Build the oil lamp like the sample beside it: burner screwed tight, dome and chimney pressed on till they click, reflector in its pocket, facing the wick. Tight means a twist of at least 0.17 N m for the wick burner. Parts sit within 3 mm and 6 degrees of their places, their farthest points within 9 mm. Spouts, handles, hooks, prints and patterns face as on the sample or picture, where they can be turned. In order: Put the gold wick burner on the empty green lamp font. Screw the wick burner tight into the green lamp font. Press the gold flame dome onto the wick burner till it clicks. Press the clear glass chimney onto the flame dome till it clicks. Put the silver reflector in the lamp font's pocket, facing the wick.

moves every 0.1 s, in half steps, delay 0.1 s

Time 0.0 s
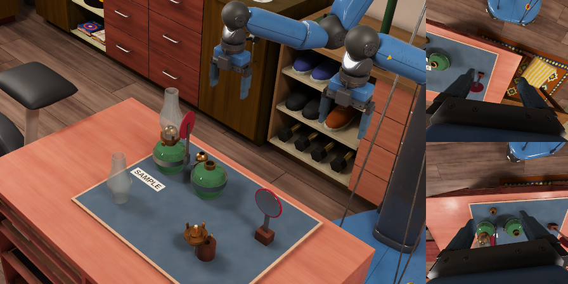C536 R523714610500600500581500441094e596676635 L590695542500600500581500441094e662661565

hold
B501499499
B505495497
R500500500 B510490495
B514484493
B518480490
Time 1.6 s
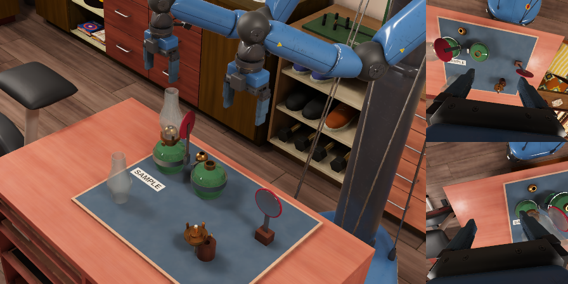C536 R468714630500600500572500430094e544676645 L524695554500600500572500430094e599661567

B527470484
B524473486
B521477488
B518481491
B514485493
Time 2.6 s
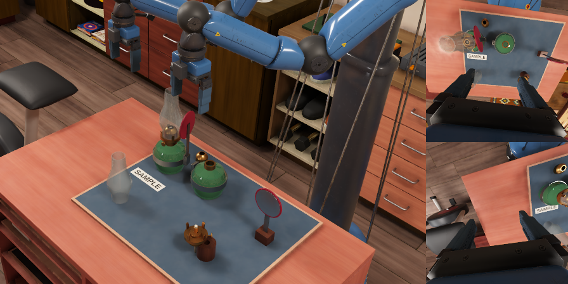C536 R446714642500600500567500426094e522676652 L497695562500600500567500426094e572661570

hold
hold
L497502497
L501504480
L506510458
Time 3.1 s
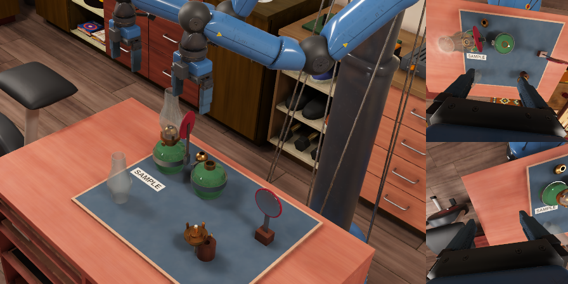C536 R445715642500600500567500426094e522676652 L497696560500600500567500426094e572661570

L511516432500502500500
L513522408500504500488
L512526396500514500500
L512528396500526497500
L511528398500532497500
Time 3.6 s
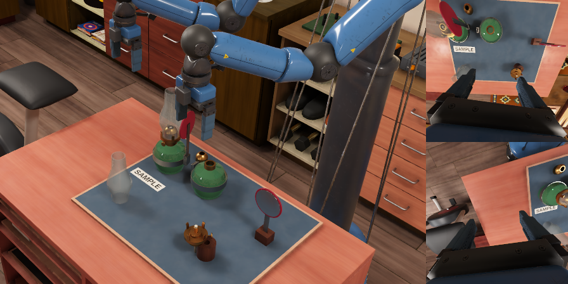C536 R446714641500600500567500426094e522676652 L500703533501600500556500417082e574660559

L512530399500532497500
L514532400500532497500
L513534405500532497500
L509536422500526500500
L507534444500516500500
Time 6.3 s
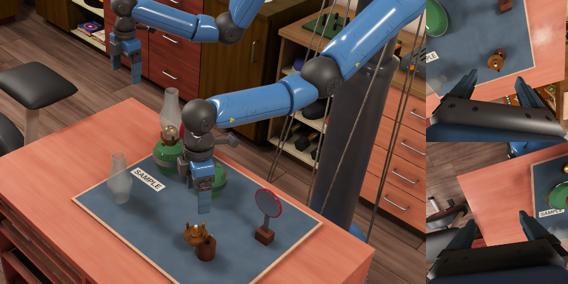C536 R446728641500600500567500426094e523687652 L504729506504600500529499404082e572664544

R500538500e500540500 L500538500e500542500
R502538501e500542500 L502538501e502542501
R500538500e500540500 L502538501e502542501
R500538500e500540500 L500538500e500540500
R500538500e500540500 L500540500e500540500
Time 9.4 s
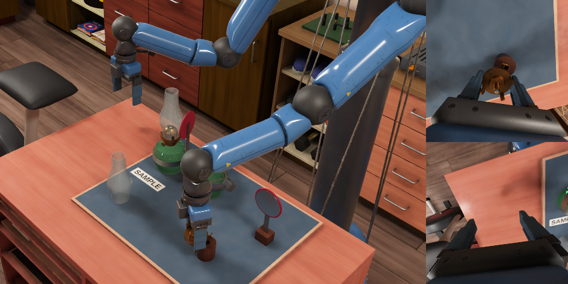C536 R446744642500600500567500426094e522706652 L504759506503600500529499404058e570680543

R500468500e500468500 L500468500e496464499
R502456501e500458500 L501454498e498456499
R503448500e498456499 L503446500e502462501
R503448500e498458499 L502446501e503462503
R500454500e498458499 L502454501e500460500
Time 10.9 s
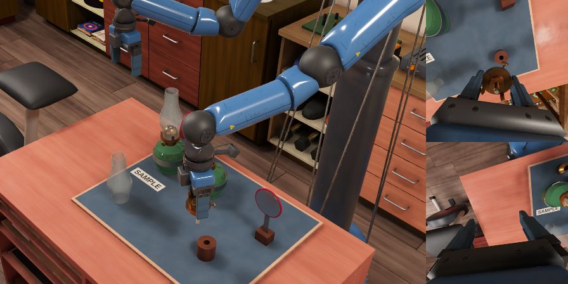C536 R445719641500600500567500426094e522680652 L504734506504600500529499404058e570654543

hold
L503496515
L507494536
L510490564498498499500
L515488589500494500500
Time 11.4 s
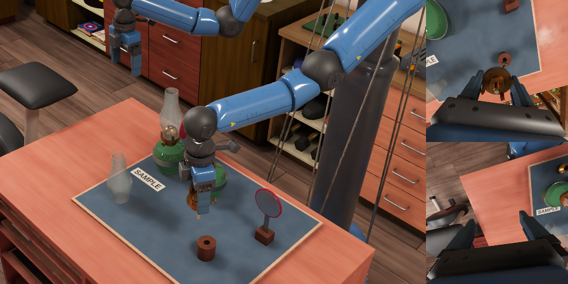C536 R446719641500600500567500426094e522680652 L505732514504600500529499404058e574661549

L518488605500480500500
L517488609499462502500
L516490611499452502500
L516492611500448503500
L515496608500446503500
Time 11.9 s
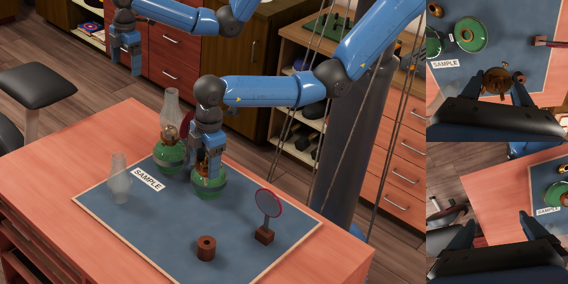C536 R446719641500600500567500426094e522680652 L510729547501600500565499424058e586674565

L515500605500446503500
L514506591500456503500
L512512571502468501500
L506514543502480501500
L502510517
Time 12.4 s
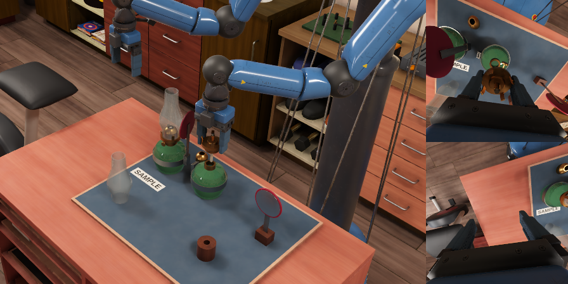C536 R446719642500600500567500426094e522680652 L513732566500600500585500448058e592679573

L500506503
hold
hold
hold
L499510502500496500500
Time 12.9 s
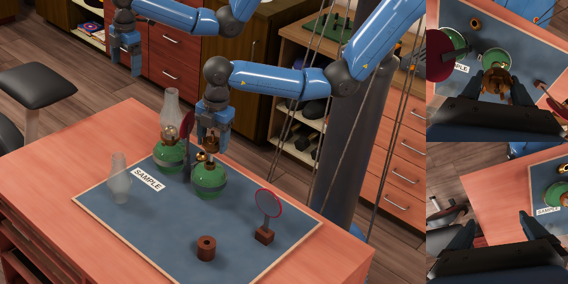C536 R446719641500600500567500426094e522680652 L513733566500600500585500448058e592679574

L497522503500492500500
L497534503500492500500
L497542500
L500538500
L500530500500502500500
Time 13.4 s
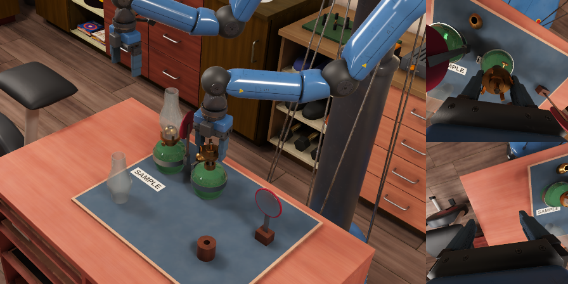C536 R446719641500600500567500426094e522680652 L512742567500600500588500452058e592678574

L500524500500506500500
L500516500500508500500
L502510501500508500500
L503506500500512500500
L503508500500522500500
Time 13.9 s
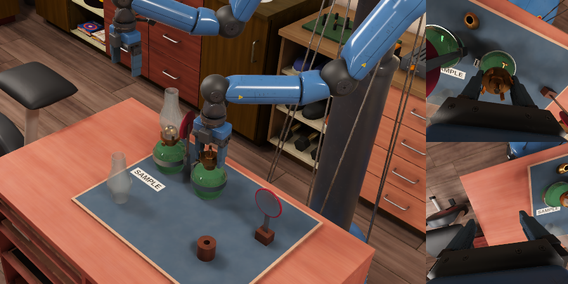C536 R446719641500600500567500426094e522680652 L512746567500600500584500445058e591678574

L502506501498538499500
L502506501498564499500
L502508501498588499500
L502508501500600500500
L502508501499602502500
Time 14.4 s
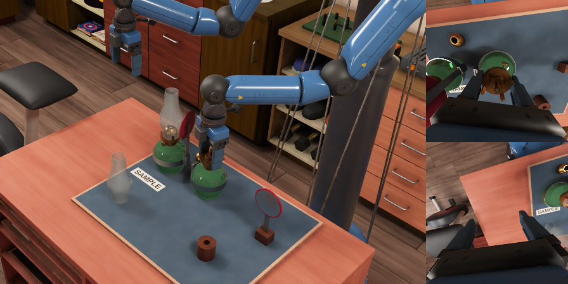C536 R446719641500600500567500426094e522680652 L512746567500600501524500403058e591678573

L502508501499602502500
L502508501500602500500
L502508501500602500500
L502506501499602502500
L502506501499602502500
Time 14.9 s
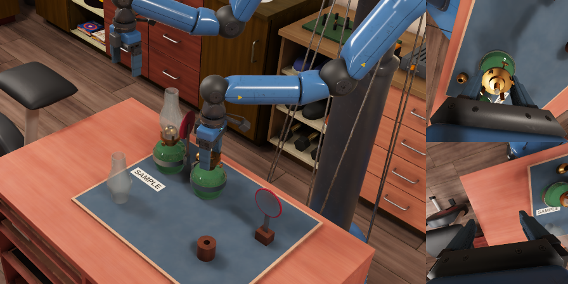C536 R446719641500600500567500426094e522680652 L512746567501600500441500420058e590678574

L502506501502602501500
L502506501502602501500
L503506503502602501500
L504506501502602501500
L503506500502602501500
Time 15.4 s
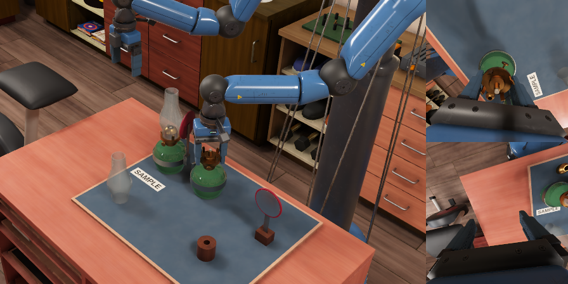C536 R446719642500600500567500426094e522680652 L512746567500600499401500513058e591678574

L503506500502602501500
L503508500502602501500
L503508500503602500500
L504508501501600498500
L504506501501582498500
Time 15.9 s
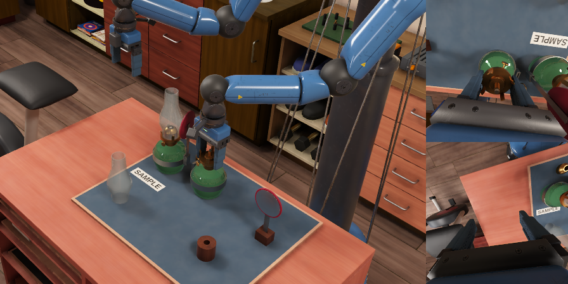C536 R446719642500600500567500426094e522680652 L512746567500600499446501584058e591678574

L504506501503558500536
L506504499503532500500
L504500501
L503500500501502498500
hold
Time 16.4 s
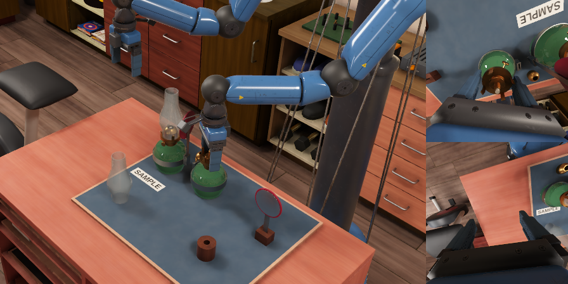C536 R446719641500600500567500426094e522680652 L512746567500600500471500596081e591678574

hold
hold
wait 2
L500498500500454500500
L500498500500410500500
L500500500500396500500
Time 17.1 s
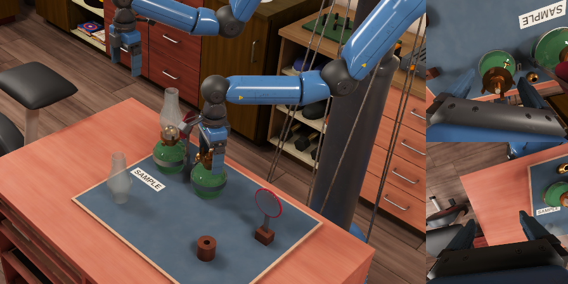C536 R446719641500600500567500426094e522680652 L512746567500600500449500586094e591678574

L500500500500394500500
L500498500500394500500
L500498500500394500500
L502500501500394500500
L502500501500394500500
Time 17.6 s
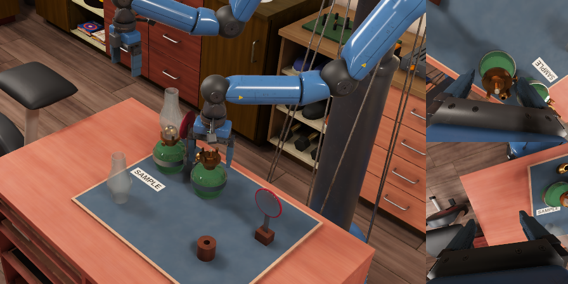C536 R446719641500600500567500426094e522680652 L512746567500600500400500502094e591678574

L500500500500394500500
L500500500500394500500
L500500500500394500500
L500498500500396500500
L500498500500396500500
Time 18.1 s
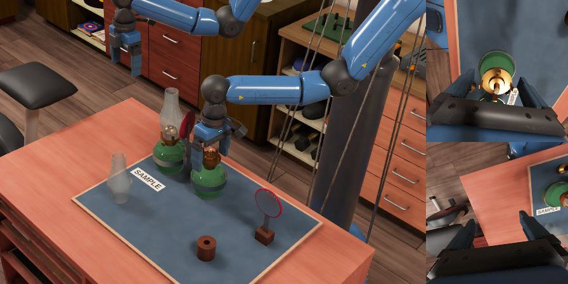C536 R446719641500600500567500426094e522680652 L512746567500600500446500416094e591678574

L500500500500394500500
L502500501500394500500
L502500501500394500500
L500500500500394500500
L500498500500394500500
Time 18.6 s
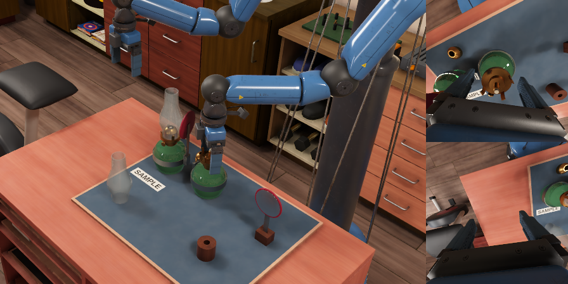C536 R446719641500600500567500426094e522680652 L512746567500600500552500415094e591678574

L500498500500394500500
L500500500500394500500
L500500500500394500500
L500498500500394500500
L500498500500394500500
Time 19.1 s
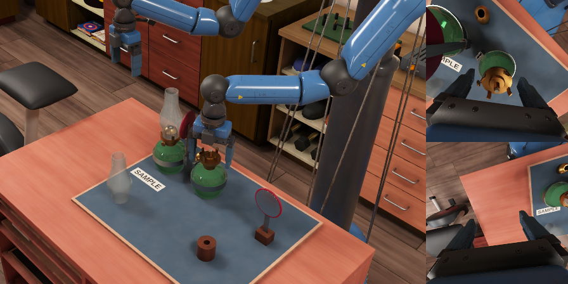C536 R446719641500600500567500426094e522680652 L512746567500600500599500489094e591678574

L500500500500394500500
L502500501500394500500
L502500501499394502500
L500500500499394502500
L500498500500400500476
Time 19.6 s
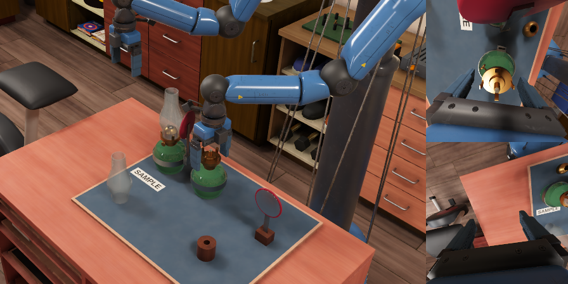C536 R446719641500600500567500426094e522680652 L512746567500600500553500585094e591678574

L500498500500422500500
L500500500500448500500
L500500500500474500500
hold
hold
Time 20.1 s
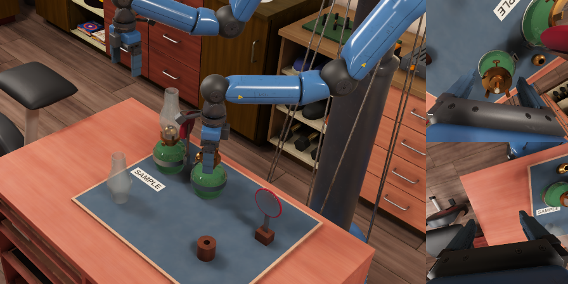C536 R446719641500600500567500426094e522680652 L512746567500600500512500599075e591678574

L502500501500500500460
L502500501500500500460
L500500500500500500460
L500500500500500500490
L500500500500504500490
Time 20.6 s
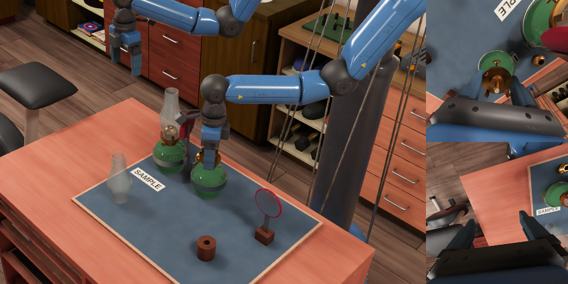C536 R446719641500600500567500426094e522680652 L512746567500600500512500599058e591678574

L500504500500518500490
L500506500500536500500
L500508500500564500500
L500508500500590500500
L500508500500600500500
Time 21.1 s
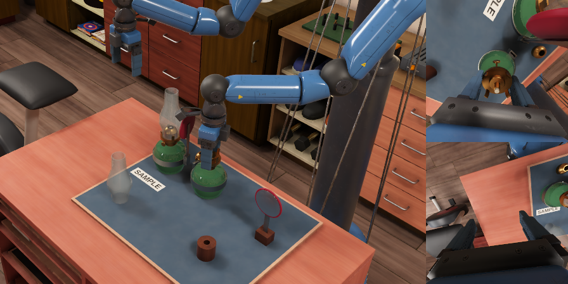C536 R446718642500600500567500426094e522680652 L512746567500600500548500588058e591678574

L500508500500602500500
L500508500500604500500
L500508500500604500500
L500508500500604500500
L500508500501604498500
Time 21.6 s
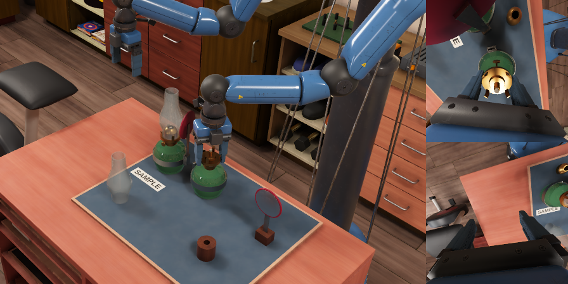C536 R446719642500600500567500426094e522680652 L512746567500600500600500509058e591678574

L500508500501604498500
L500508500500604500500
L502508501500604500500
L500508500500604500500
L500508500501604498500
